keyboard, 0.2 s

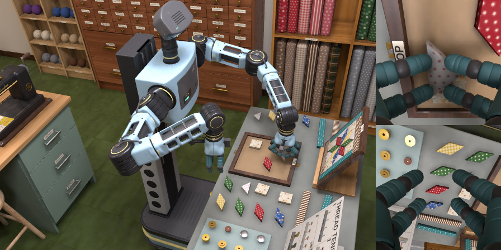R 3 988 944, 0 100 0, 12 0 99, 30, tips 19 -23 131, 19 23 131, -19 23 131, -19 -23 131. L 297 1209 1185, 0 100 0, -92 0 39, 10, tips 19 13 109, 19 -13 109, -19 -13 109, -19 13 109. Base. Camera 1250, -6 64 76, 100 10 0

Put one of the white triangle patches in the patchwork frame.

L> f1 x10
